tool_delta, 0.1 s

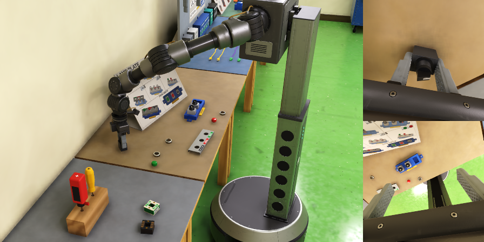R 50 665 2182, 0 100 0, 53 0 85, 110. L -274 1133 1675, 1 100 -1, 41 -1 -91, 39. Base. Camera 1166, 0 52 85, 100 0 0

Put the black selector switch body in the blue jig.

R500500500 L509496468500500505490 B500500500
